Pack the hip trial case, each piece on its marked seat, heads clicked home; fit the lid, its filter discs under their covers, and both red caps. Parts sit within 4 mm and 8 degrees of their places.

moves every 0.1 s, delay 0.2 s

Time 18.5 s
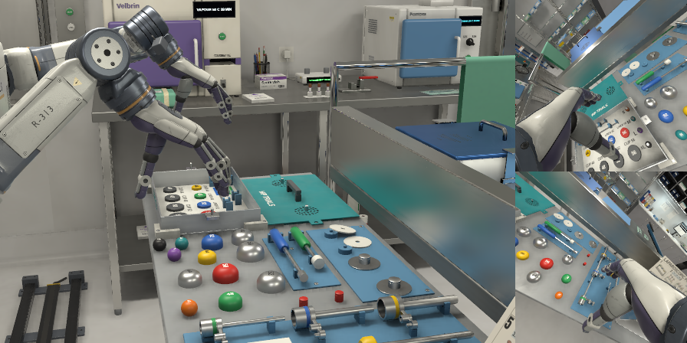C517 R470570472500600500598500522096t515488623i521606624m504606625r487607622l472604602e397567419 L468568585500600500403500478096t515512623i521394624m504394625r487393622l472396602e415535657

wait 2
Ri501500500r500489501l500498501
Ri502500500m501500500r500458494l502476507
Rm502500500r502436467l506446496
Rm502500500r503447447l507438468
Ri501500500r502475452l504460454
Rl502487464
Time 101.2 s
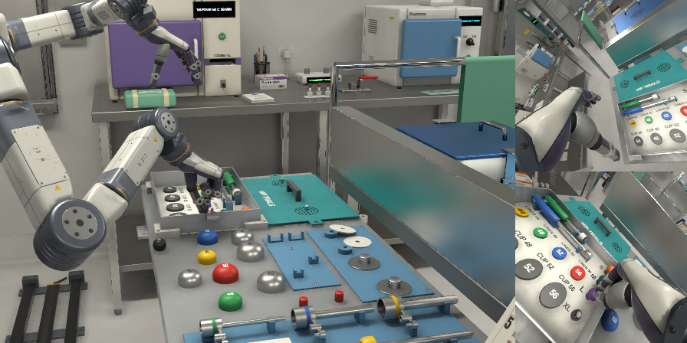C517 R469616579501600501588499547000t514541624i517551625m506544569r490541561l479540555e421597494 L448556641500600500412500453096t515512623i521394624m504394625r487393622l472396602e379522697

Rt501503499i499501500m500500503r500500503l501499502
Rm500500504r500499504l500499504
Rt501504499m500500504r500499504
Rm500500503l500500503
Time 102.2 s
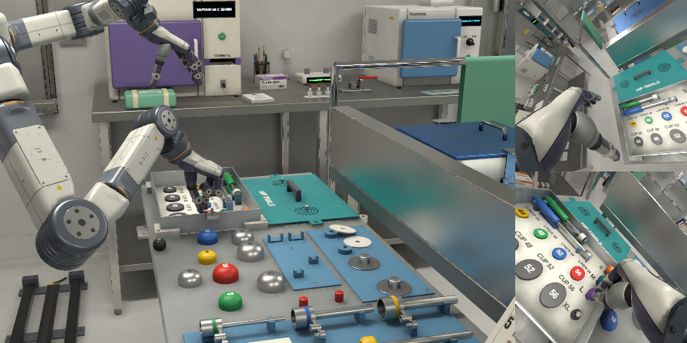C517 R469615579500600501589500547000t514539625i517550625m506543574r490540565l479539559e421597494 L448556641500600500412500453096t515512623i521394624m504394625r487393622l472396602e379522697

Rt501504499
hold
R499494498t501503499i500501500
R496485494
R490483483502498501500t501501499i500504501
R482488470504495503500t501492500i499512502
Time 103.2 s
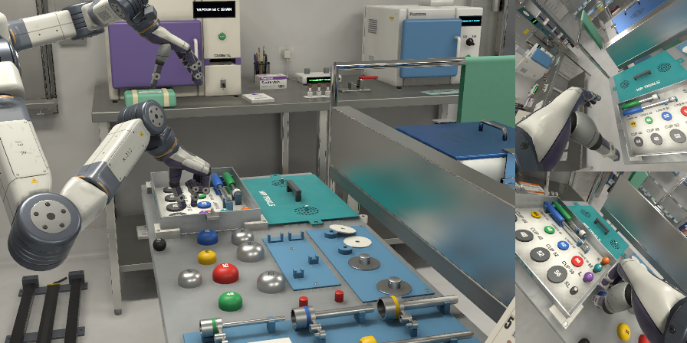C517 R461609566496600507585500553009t515529625i516564628m506543574r490540566l479539559e415590479 L448556641500600500412500453096t515512623i521394624m504394625r487393622l472396602e379522697

R478514468504495504500e443495479
R481519477502497502500i500499499e455496488
R486519488501498501500
R492513496
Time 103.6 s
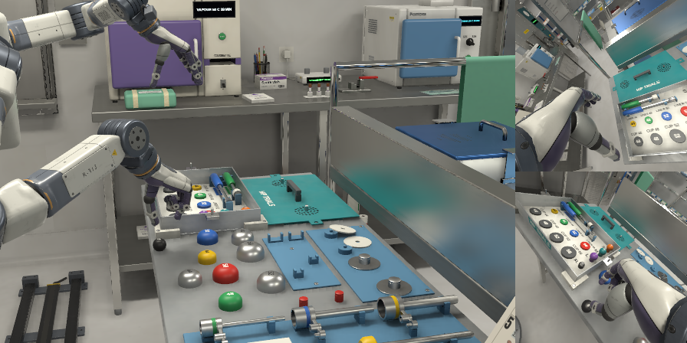C517 R451613552490599513580500560022t515521624i516573626m506543574r490540566l479539559e394582464 L448556641500600500412500453096t515512623i521394624m504394625r487393622l472396602e379522697

R497506500
hold
hold
hold
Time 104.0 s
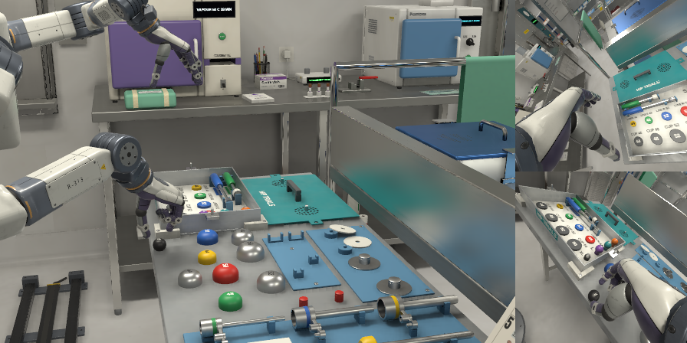C517 R448617550489598514579500561023t515521624i515573626m506543574r490540566l479539559e385582462 L448556641500600500412500453096t515512623i521394624m504394625r487393622l472396602e379522697

R500507500
R501514500
R501516500
R500513500t500504500i499495500
R500509500
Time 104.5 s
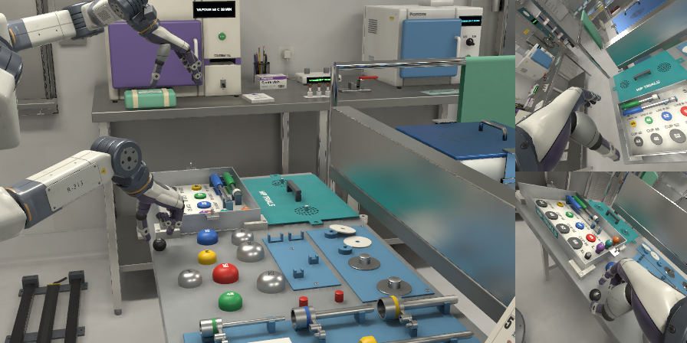C517 R448620550489598514579500561023t515521624i515573626m506543574r490540566l479539559e384583463 L448556641500600500412500453096t515512623i521394624m504394625r487393622l472396602e379522697

R500505500t500504500i500495500
R500502500t500503500i500494500
Rt500503500i500494500
Rt500503500i500495500
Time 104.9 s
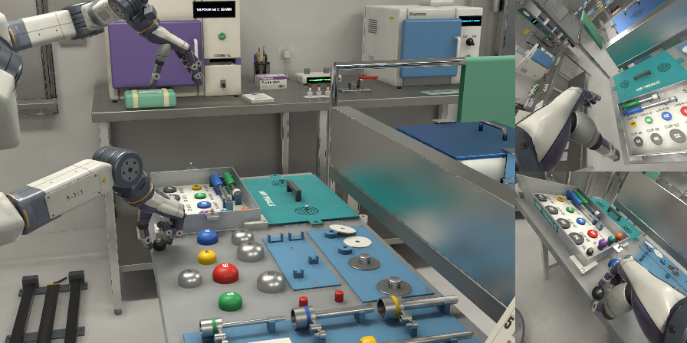C517 R448624550489598514579500561017t515524624i515569626m506543574r490540566l479539559e383584464 L448556641500600500412500453096t515512623i521394624m504394625r487393622l472396602e379522697

Rt500499500i500498499
Rt500506499i501492498m500500499r500500499l500500499
Rt501513497i502486496m500500497r500500497l500500497
Rt502518495i503483495l501500497
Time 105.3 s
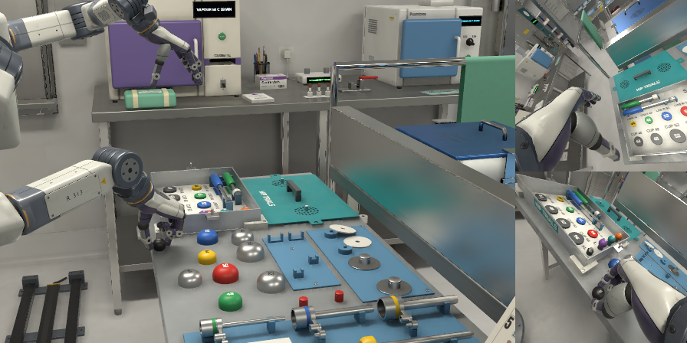C517 R448624550489598514579500561014t515525624i515565626m506543574r490540566l479539559e383584464 L448556641500600500412500453096t515512623i521394624m504394625r487393622l472396602e379522697

Rm500500497r500500497
Rt501518495m500500497r500500497l501501498
R500499500i502484494m500500497l500500498
R500496500m500500497r500500497l500500498
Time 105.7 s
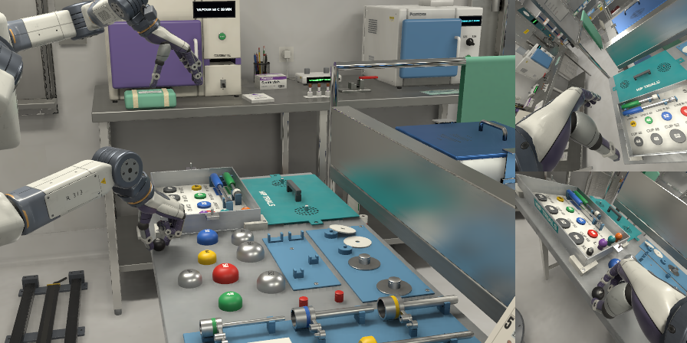C517 R448624550489598514579500561012t515527624i516563625m506544571r491540563l479539557e383584464 L448556641500600500412500453096t515512623i521394624m504394625r487393622l472396602e379522697

R501490500m500500497r500500497l500500498
R503483501
R510473506t502518495i503484495m500500497r499501498l500501498
R517467515
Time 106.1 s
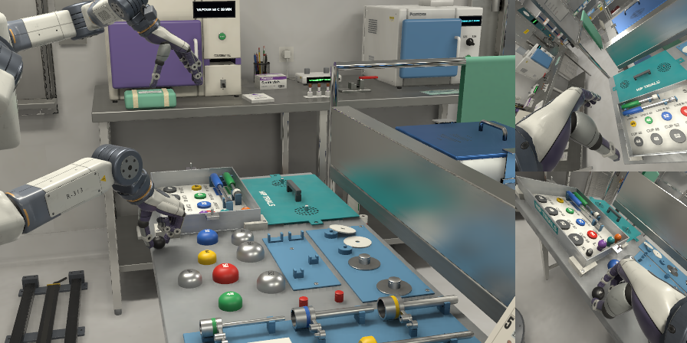C517 R448622550489598514579500561012t515526624i515563625m506544568r491540559l479540554e384584463 L448556641500600500412500453096t515512623i521394624m504394625r487393622l472396602e379522697

R517474528m500500497r499501498l500501498
R512484538
R509493544
R507500544m500501499r500502499l500501499
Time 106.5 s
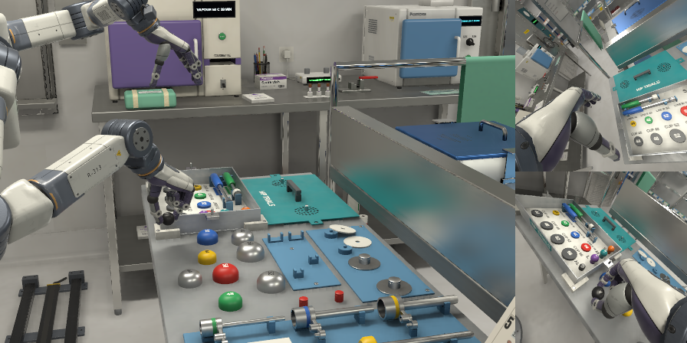C517 R453611556489598514579500561012t515527624i516563625m506544565r490541557l479541552e398583465 L448556641500600500412500453096t515512623i521394624m504394625r487393622l472396602e379522697

R505509535
R503516523
R501515511
R501509503
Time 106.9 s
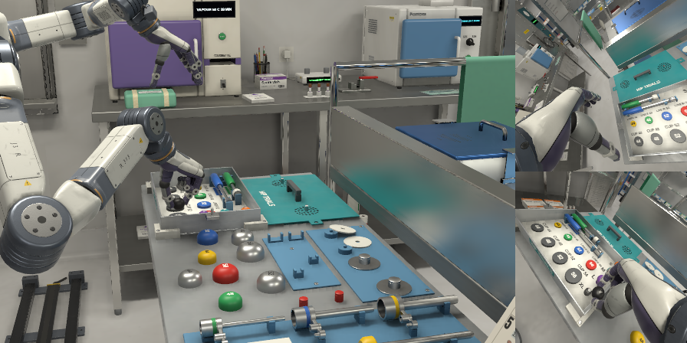C517 R457611574489599513579500561012t515527624i516563625m506544563r490542556l478542551e413591479 L448556641500600500412500453096t515512623i521394624m504394625r487393622l472396602e379522697

hold
hold
R500500500
hold
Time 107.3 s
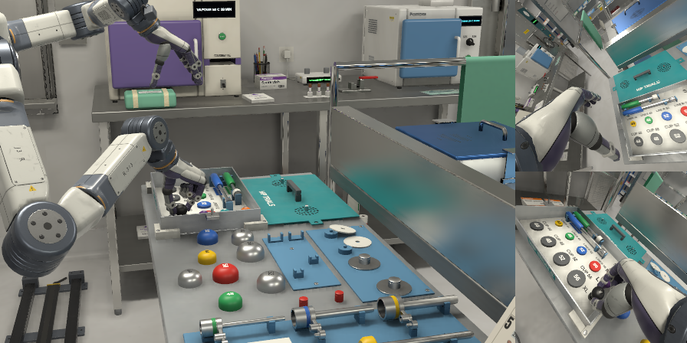C517 R457615576489598514579500561012t515527624i516563625m506545563r490542556l478542551e412594482 L448556641500600500412500453096t515512623i521394624m504394625r487393622l472396602e379522697

hold
R500502501
R501505501
R501506501
R500505500
R500504500
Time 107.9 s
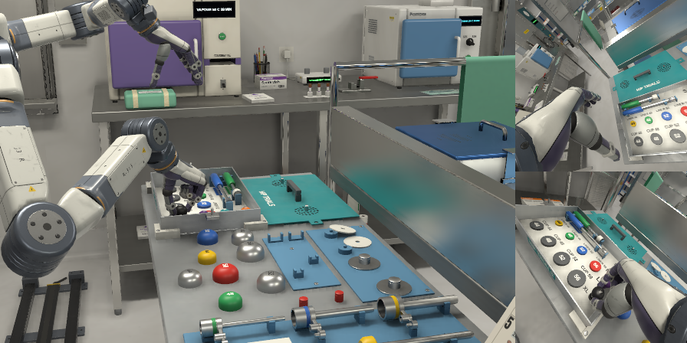C517 R457616577489598514579500561012t515527624i516563625m506545563r490542556l478542551e412594482 L448556641500600500412500453096t515512623i521394624m504394625r487393622l472396602e379522697

R500503500
hold
hold
hold
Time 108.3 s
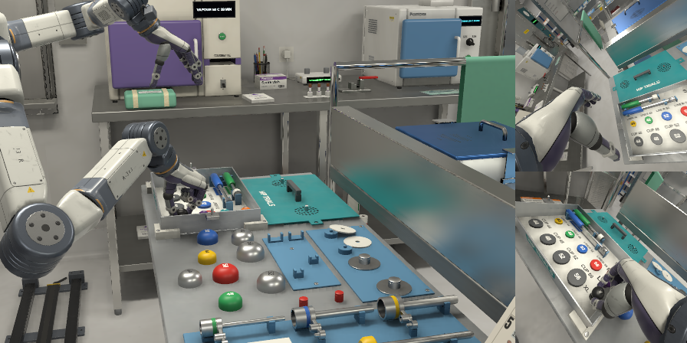C517 R457618577489598514579500561012t515527624i516563625m506545563r490542556l478542551e411595482 L448556641500600500412500453096t515512623i521394624m504394625r487393622l472396602e379522697

R500502500
R500504501
R500505501
R500505500
hold
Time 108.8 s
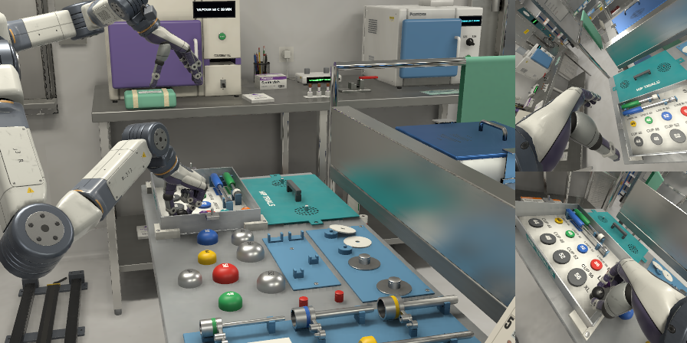C517 R457619577489598514579500561012t516527624i516563625m506545563r490542556l478542551e411595482 L448556641500600500412500453096t515512623i521394624m504394625r487393622l472396602e379522697

Rt502513497i501488497
R500502500t500504499i500496499
R500500500t500499500i500501500
Rt500497500i501503500
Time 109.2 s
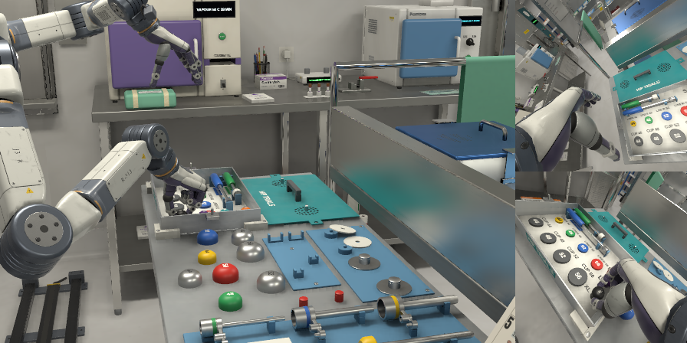C517 R457619577490598514579500561012t516527624i516563625m506545563r490542556l478542551e410595482 L448556641500600500412500453096t515512623i521394624m504394625r487393622l472396602e379522697

R500498500t500496500i501503500
R500491500
R501485499t499505500i499498500m500499512r500498510l501497509
R501485499t500508499i500494499m500499511l501497508
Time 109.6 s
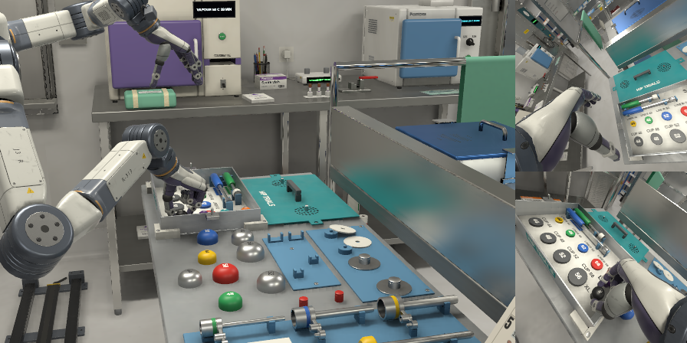C517 R457619577489598514579500561016t516524624i516566625m506545563r490542556l478542551e410595482 L448556641500600500412500453096t515512623i521394624m504394625r487393622l472396602e379522697

R501488500t499505500i499498500m500500510l501498508
R500493500t500503499i500496499
Rt500508498i500492497m500500499r500500499l500501499
Rt500501500i500498500m499500500r500500501l500501500
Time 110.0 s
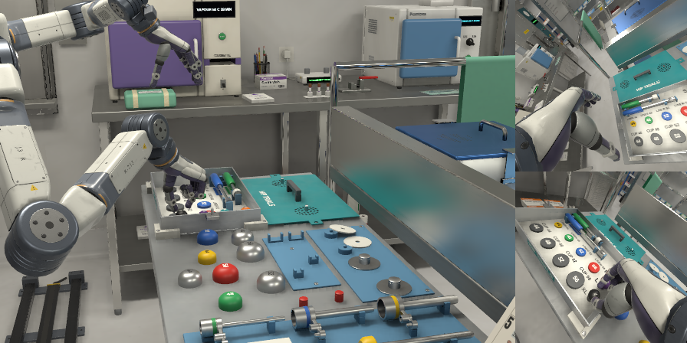C517 R457614577489598514579500561010t515528624i516563625m506543573r490540564l479539558e413594482 L448556641500600500412500453096t515512623i521394624m504394625r487393622l472396602e379522697

Rt500505499i500495499m500500498r500500498l500500498
Rt500499502i500502502m500500501r500500501l500499501
Rt500501501i500499501
Rt500501501i500499501
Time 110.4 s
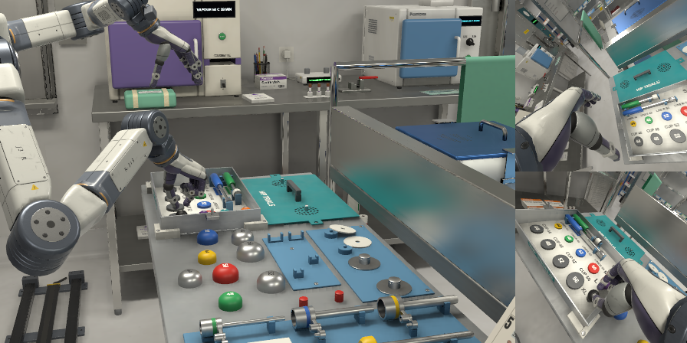C517 R457613577489598514579500561003t515533623i516558624m506544573r490540565l479539558e413594482 L448556641500600500412500453096t515512623i521394624m504394625r487393622l472396602e379522697

Rt500504500i500496500
Rt499504500i500496500
Rt499504500i500496500
Rt500504500i501496500
Rt500504500i500496500
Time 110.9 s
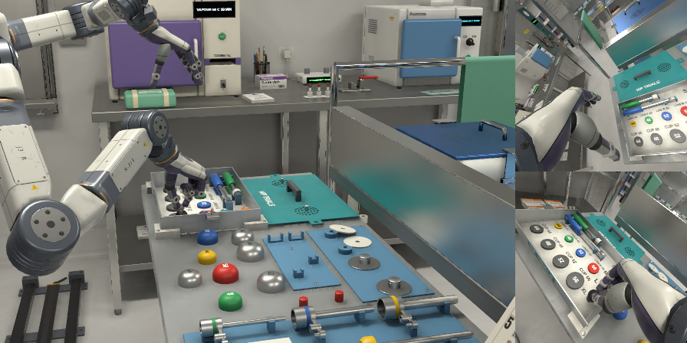C517 R457613577489598514579500561000t515536624i516556625m506544574r490540566l478539559e413594482 L448556641500600500412500453096t515512623i521394624m504394625r487393622l472396602e379522697

Rt500504500
Rt500504500i500498500
Rt501505499i501494498
Rt501511496i502487495m500500497r500500498l501501498
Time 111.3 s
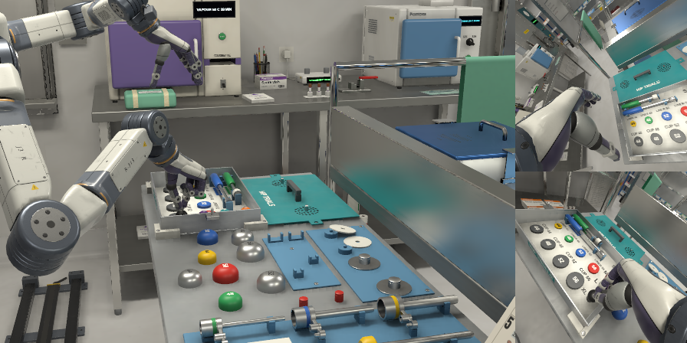C517 R457613577489598514579500561000t515539624i516553626m506544574r490540566l478539559e413594482 L448556641500600500412500453096t515512623i521394624m504394625r487393622l472396602e379522697

Rt501505498i501494498r500500497
Rm500500497l501500497
Rm500500497r500500497l500500498
R500503500t501504499m500500497l500500498
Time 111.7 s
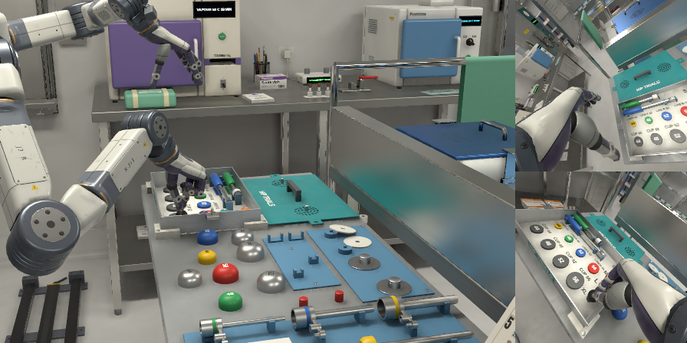C517 R457613577489598514579500561000t515540624i517551625m506544571r490540563l479539557e413594482 L448556641500600500412500453096t515512623i521394624m504394625r487393622l472396602e379522697

R500506500r500501498
R500508500i501496499l500501499
R500508500t500504498
R500509500t501507497i502493497
R500511500i501492497
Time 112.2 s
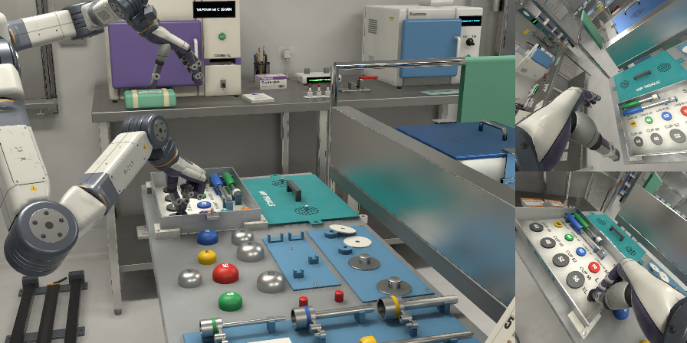C517 R457614577490598514579500561000t515540625i517551625m506544568r490541561l479540555e413594482 L448556641500600500412500453096t515512623i521394624m504394625r487393622l472396602e379522697

Rt501508498i501492497
hold
R499502500
R499498500
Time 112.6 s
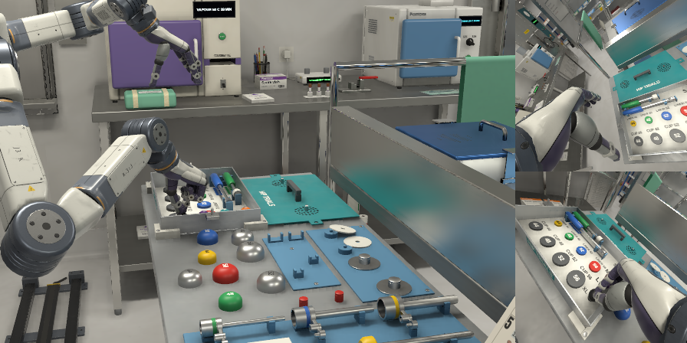C517 R457616577490598514579499561000t515540624i517551625m506544568r490541561l479540555e412594482 L448556641500600500412500453096t515512623i521394624m504394625r487393622l472396602e379522697

R499497500
Rt501508498i501491497
R500499500t501510497i501490497
Rt501511496i501489496m500500499r500500499l500500499
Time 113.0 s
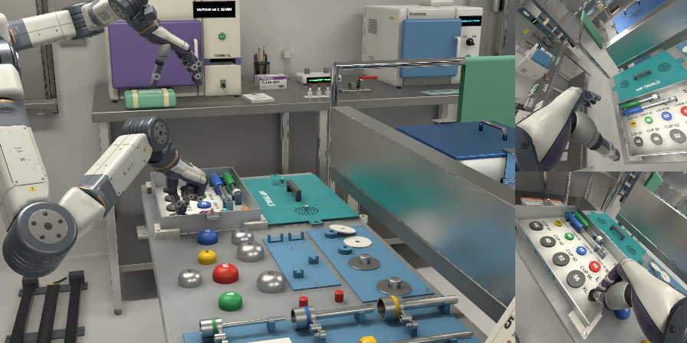C517 R457615577489598514579500561000t515541624i517551625m506544568r490541561l479540555e412594482 L449556641500600500412500453096t515512623i521394624m504394625r487393622l472396602e379522697

R501498499t501512496i502488496m500500498r500501498
R502489495t502513495i502487495l500500498
R505480488m500501498e505491493
R511481473499498499500t502503498i501498499m500500501r500500501l501500501e501481480
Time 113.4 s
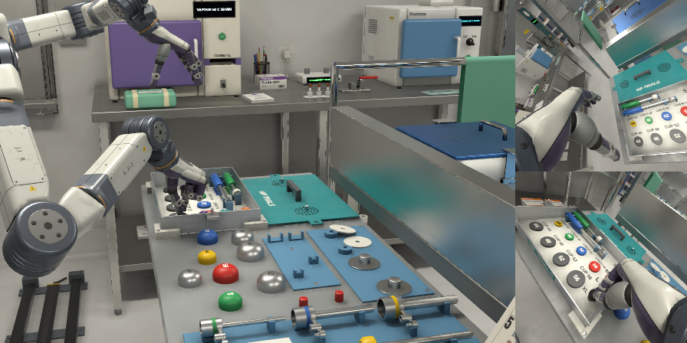C517 R457615576489598514579500561000t514541624i517550625m506544567r490541560l478540554e412594482 L448556641500600500412500453096t515512623i521394624m504394625r487393622l472396602e379522697

R517487459497497498500t501484500i499522503m500500505r500499504l500500503e494471468
R521492452497496497500t500471500i498532502m500499508r500500504l500499503e488466464
R521496450497495497500t500472500i498531501m500500506r499500504e484468467
R521499450496495497500i499521497r500500502l500500502e481475474
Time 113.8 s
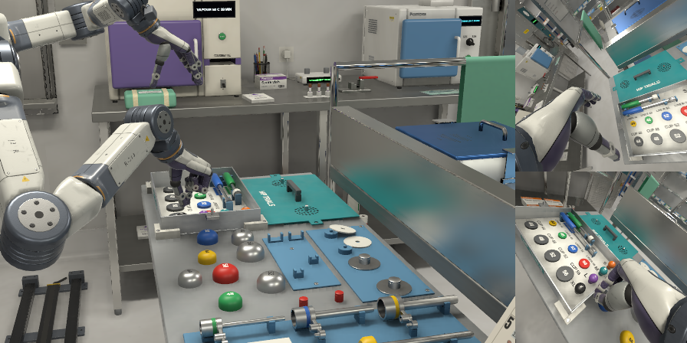C517 R462608566491599512578500563000t515537624i517550625m506544568r490542560l479540555e413586474 L448556641500600500412500453096t515512623i521394624m504394625r487393622l472396602e379522697

R521499450496495496500m500500501r500500502e481482482
R521501451496495496500i500504499r500499501
R521504451496495497500r500499501l501500502
R521508451496496497500t501501500r500499501
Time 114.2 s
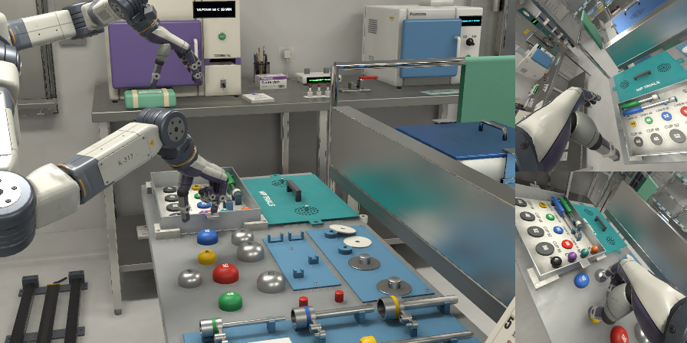C517 R471607545495600506573499569038t515510624i515583626m506544574r490541564l478540557e405575463 L448556641500600500412500453096t515512623i521394624m504394625r487393622l472396602e379522697

R520512452497497497500
R515518463498498498500t500501500l500499501
R510522476498498499500
R505518488
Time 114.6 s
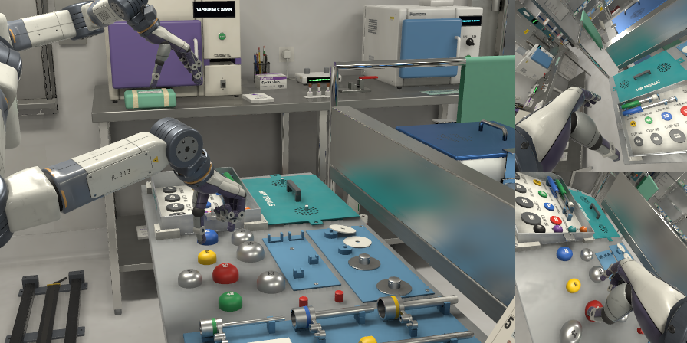C517 R479609526499600502569499573039t515510624i515584625m506543574r490540565l479540559e398574460 L448556641500600500412500453096t515512623i521394624m504394625r487393622l472396602e379522697

R502510496
R500504499
R500501500
hold
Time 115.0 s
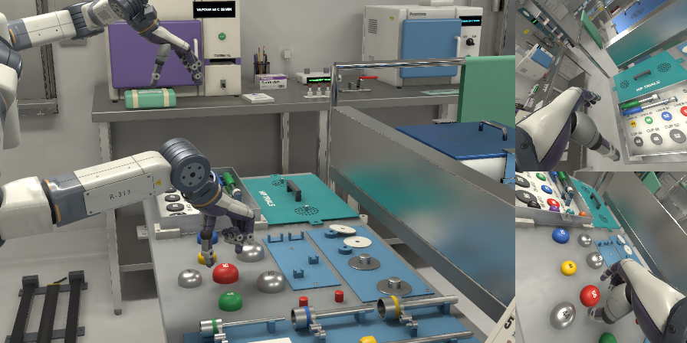C517 R483616517500600500567500574038t515510624i515584625m506543574r490540566l478539560e397575460 L448556641500600500412500453096t515512623i521394624m504394625r487393622l472396602e379522697

hold
R500510500
R500519500
R500519500
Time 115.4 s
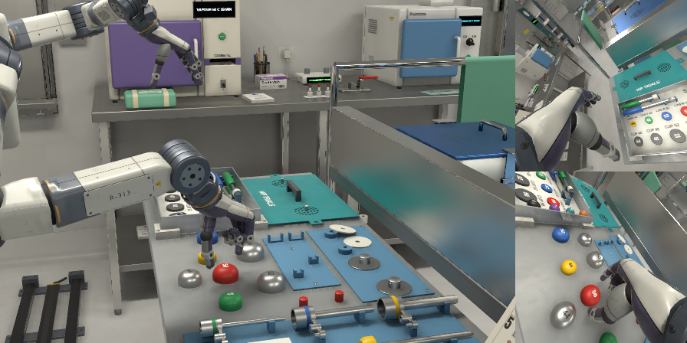C517 R483617517500600500567500574038t515510624i515584625m506543574r490540566l478539560e397575460 L448556641500600500412500453096t515512623i521394624m504394625r487393622l472396602e379522697

R500514500t500505500i500495500
R500509500
R500505500i500495500
Rt500504500i500495500
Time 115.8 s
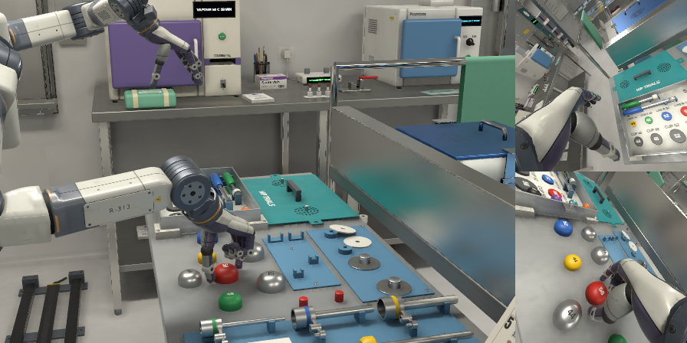C517 R483624517500600500567500574035t515512624i515582626m506543574r490540566l478539560e396577461 L448556641500600500412500453096t515512623i521394624m504394625r487393622l472396602e379522697

Ri500495500
Rt500503500i500495500
Rt500501500i500498500
Rt501506499i501494499m500500499r500500499l501500499
Rt501510499i501490498m500500497r500500497l501500497
Rt501511498i501489498
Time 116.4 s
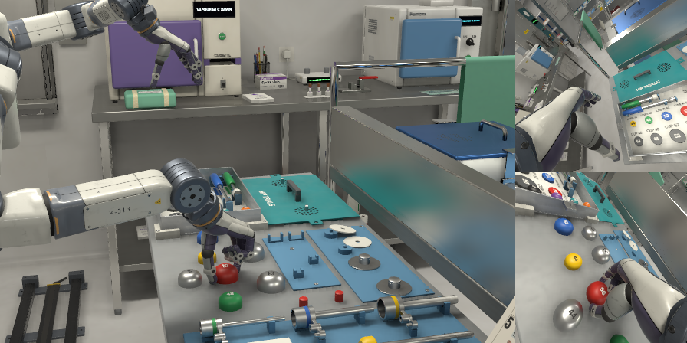C517 R483625517500600500567500574029t515516624i515576626m506543574r490540566l478539560e396578461 L448556641500600500412500453096t515512623i521394624m504394625r487393622l472396602e379522697

Rt501513498i501488498m500500497r500500497
Rm500500497r500500497l501500497
R500499500m500500497
R500496500m500500497r500500497
R500488500m500500497r500500497l500500498
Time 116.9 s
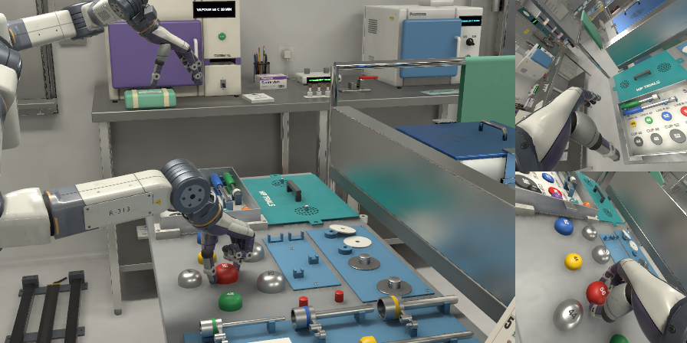C517 R483625517500600500567500574027t515517624i515575625m506543570r490540562l479539557e396578461 L448556641500600500412500453096t515512623i521394624m504394625r487393622l472396602e379522697

R500478503
R498468514t500512498m500500497r500501497l500501498
R496463526
R493468539
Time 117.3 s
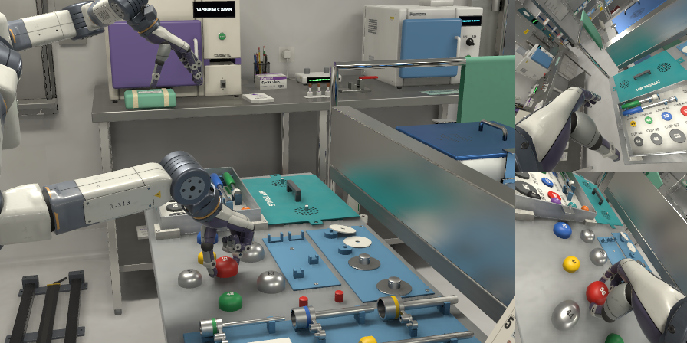C517 R483622517500600500567500574027t515517624i515575625m506543567r490540559l479539554e396577460 L448556641500600500412500453096t515512623i521394624m504394625r487393622l472396602e379522697

R492478548m500501498r499501499l500501499
R492486553
R491491554
R491495555m500501499r500502499l500501499
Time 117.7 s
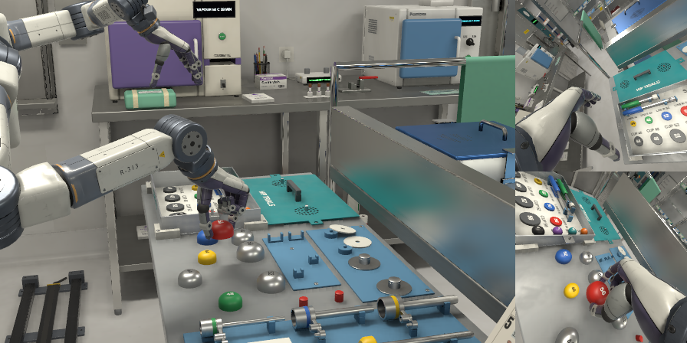C517 R480608532500600500567500574027t515517624i515575625m506544564r490541557l479540552e405572460 L448556641500600500412500453096t515512623i521394624m504394625r487393622l472396602e379522697

R491498555e532519528
R491501555e527532538
R491502556501500500500e525536545
R492504556
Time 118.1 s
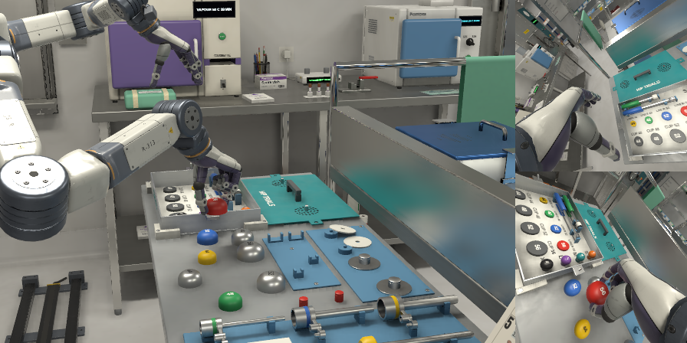C517 R477605555500600499567501574028t515517624i515575625m506545563r490543556l478541551e419573468 L448556641500600500412500453096t515512623i521394624m504394625r487393622l472396602e379522697

R491507555
R491513554
R492520549
R494526536
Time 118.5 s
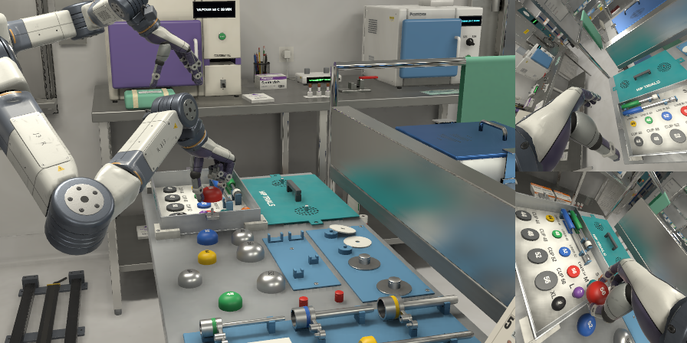C517 R473607579500600500567500574028t515517624i515575625m506545562r490543556l478542551e429587488 L448556641500600500412500453096t515512623i521394624m504394625r487393622l472396602e379522697

R496528521
R498521508
R499511502
R500504500
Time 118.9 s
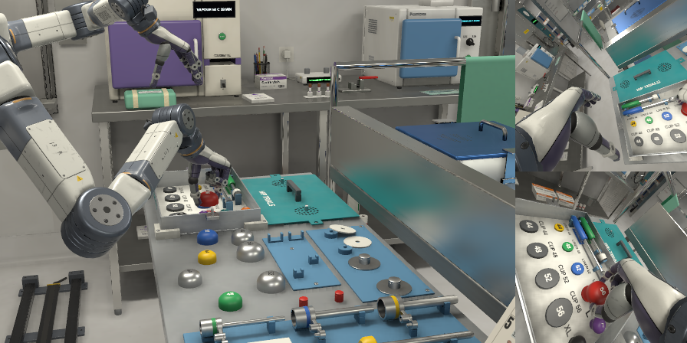C517 R470617595500600500567500574028t515517624i515575625m506545562r490543556l478542551e429595502 L448556641500600500412500453096t515512623i521394624m504394625r487393622l472396602e379522697

hold
hold
hold
R501502500
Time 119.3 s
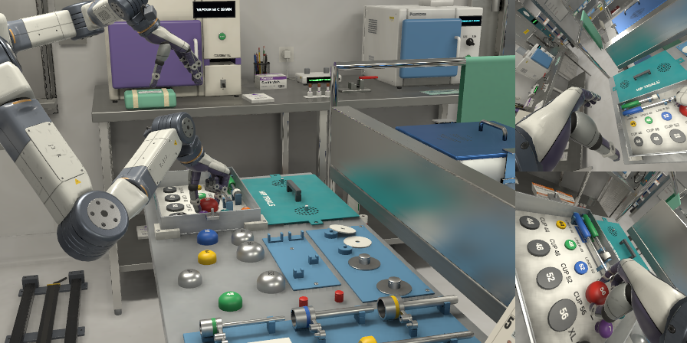C517 R470620595500600500567500574028t515517624i515575625m506545562r490543556l478542551e428596502 L448556641500600500412500453096t515512623i521394624m504394625r487393622l472396602e379522697

R501505500
R501507500
R500508500
R500508501
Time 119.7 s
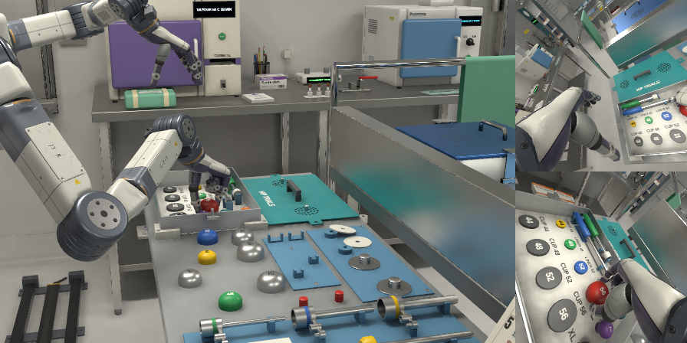C517 R470621595500600500567500574028t515517624i515575625m506545562r490543556l478542551e428597502 L448556641500600500412500453096t515512623i521394624m504394625r487393622l472396602e379522697

R500507500t500509499i501491499
Rt500503500i500497500
R500500500t500499500i500501500
Rt500497500i500503500
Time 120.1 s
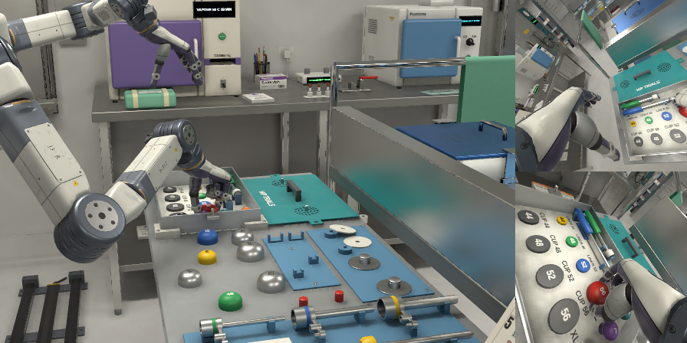C517 R470624595500600500567500574028t515517624i515575625m506545562r490543556l478542551e427597502 L448556641500600500412500453096t515512623i521394624m504394625r487393622l472396602e379522697

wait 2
Rm500499502r500499501l500499501
R500497500i500501500m500499505r500499502
R500486498m500499506r500498506l501498505
R500474494500502500500t500498500i500503500m500500506r500499504l501499504
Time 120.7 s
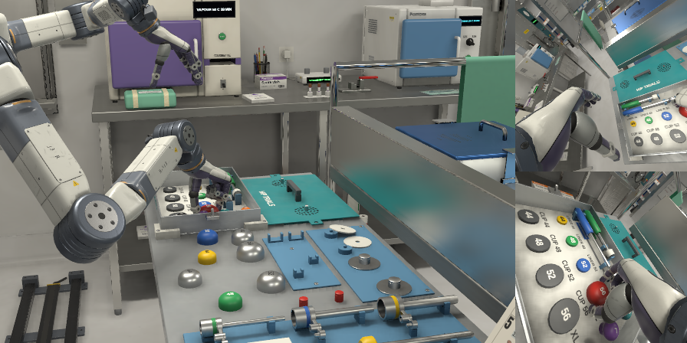C517 R470624595500600500567500574033t515514624i515578625m506545563r490543556l478541551e427597502 L448556641500600500412500453096t515512623i521394624m504394625r487393622l472396602e379522697

R501467482500507500500m500500506
R501469471500513500500m500500505r500498503l501499503
R501478466500517500500m500499504r500498503
R501489466500519500500r500499503l500499503
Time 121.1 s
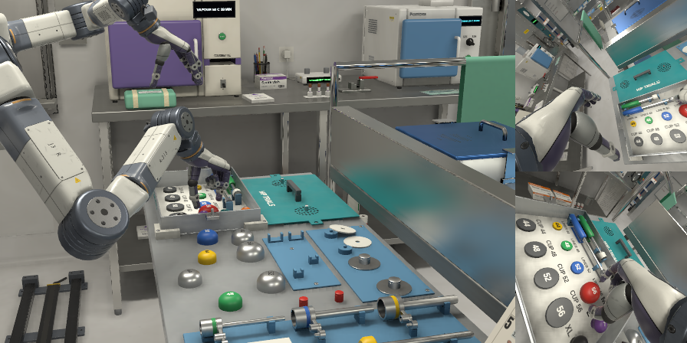C517 R470615592500600500570500571035t515513624i515581625m506544570r490541561l479540555e429595500 L448556641500600500412500453096t515512623i521394624m504394625r487393622l472396602e379522697

R502497468499519500500m500500501r500500502
R502500468499519500500
R501503467500520501500r500501502l500501501
R501508466500519501500
